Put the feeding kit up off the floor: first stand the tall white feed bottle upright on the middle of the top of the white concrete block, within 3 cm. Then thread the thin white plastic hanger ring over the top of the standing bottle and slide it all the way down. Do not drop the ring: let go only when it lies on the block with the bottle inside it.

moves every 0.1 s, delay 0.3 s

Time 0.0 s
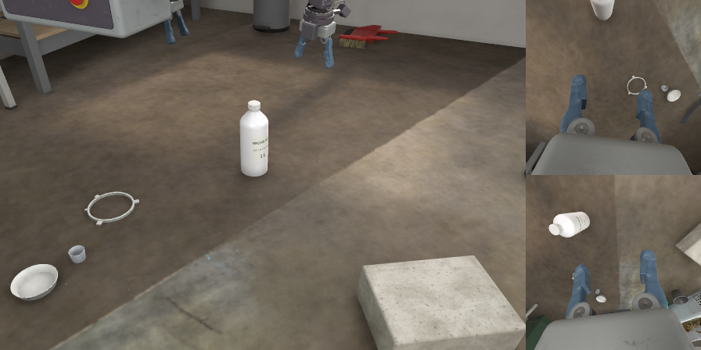C535 R534588501498599512581509442072e514479474 L445588543517598492472497404072e394490552

hold
B500501497
B500502488
B500505475
B501507463
B501509452
B502511443
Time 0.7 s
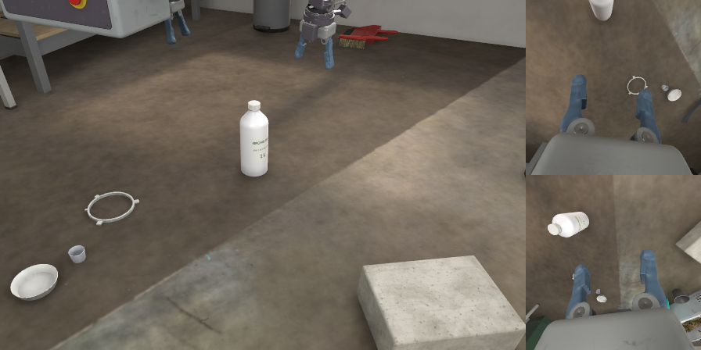C535 R534588499499599512579509440072e514479473 L446588543516598492469497405072e395490553

B502513435
B502514429
B502515425
B502515423
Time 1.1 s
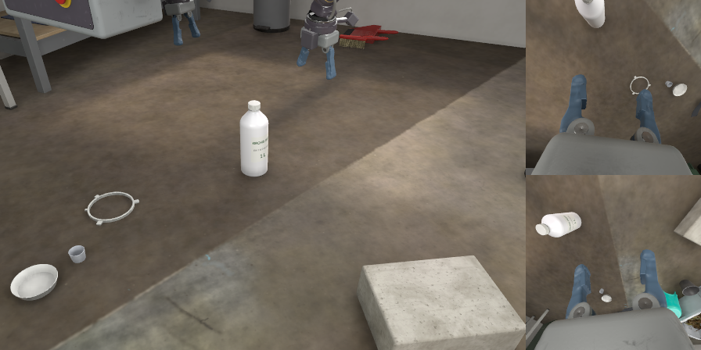C535 R534588483500599512569509428072e510479462 L453588540515598490455497411072e403490557

B502515422
B502515424
B502514429
B502513435
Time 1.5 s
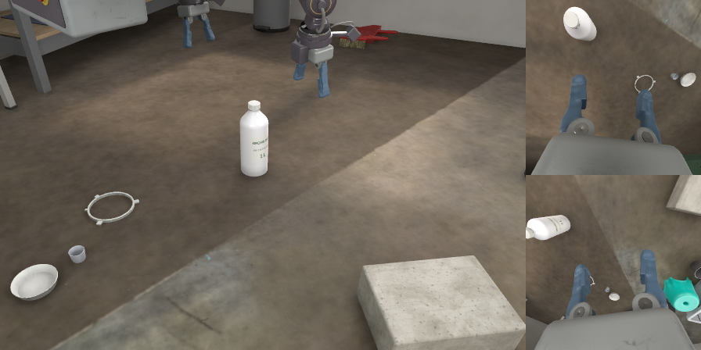C535 R528588459503599512551509415072e500479445 L462588533512598487436497423072e417490561

B502511442
B501510451
B501507462
B500505474
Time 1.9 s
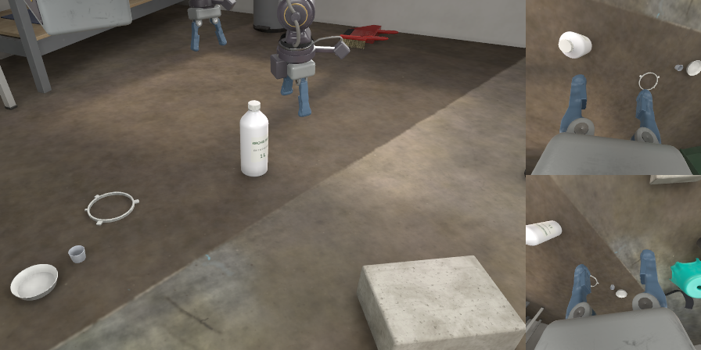C535 R518588440506599511532509406072e487479431 L469588525509598484422497438072e431490562

B500503486
hold
hold
hold
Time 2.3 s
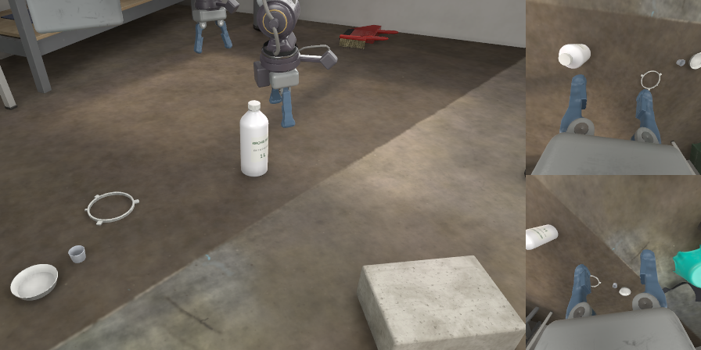C535 R511588431507599511522509403072e479479424 L472588521508598483416497446072e439490561

hold
hold
hold
hold
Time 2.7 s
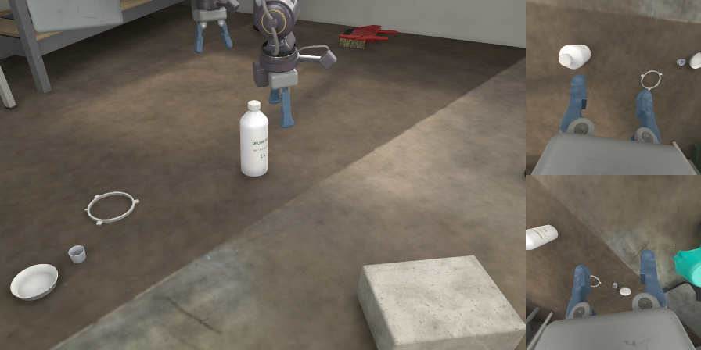C535 R511588431507599510522509403072e478479424 L472588521508598483416497446072e439490561

L502503502500498498500
L503508505499495496500
L506517511498489492500
L510526517497483488500
L514536524496477483500
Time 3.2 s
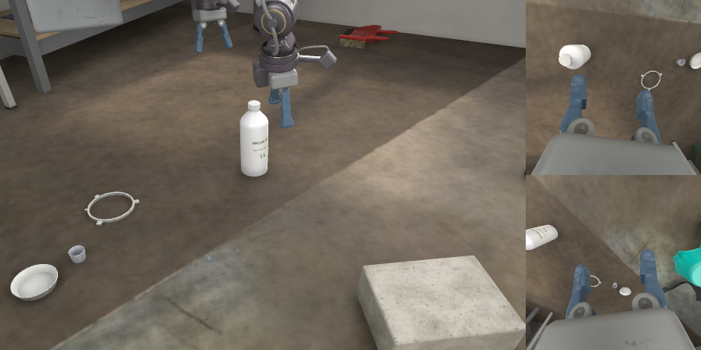C535 R511588431507599510522509403072e478479424 L472588521508598483416498446072e440490561

L517542529494472479500
L519547532491470477500
L519549533488469476500
L518549534486470475500
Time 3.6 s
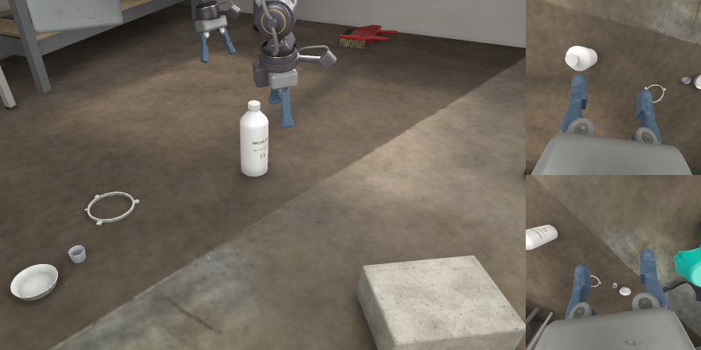C535 R511588431507599510522509403072e478479424 L475596526523596483427506432072e441496566

L517548535485471475500
L514542533486475477500
L511536529487479481500
L508525521490485485500
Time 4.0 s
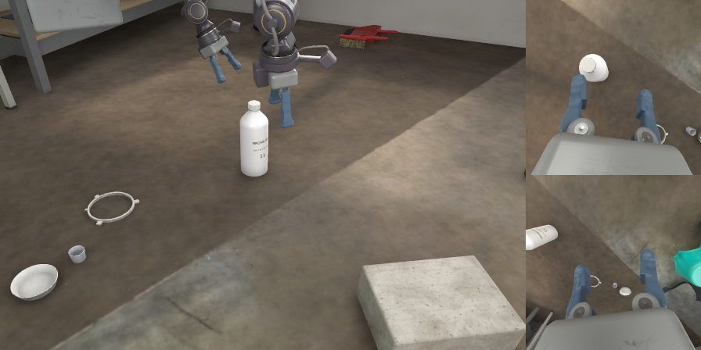C535 R511588431507599510522509403072e478479424 L482612536553583484457510410072e441515577

L506517514493490490500
L504509507497495494500
L502504503
hold
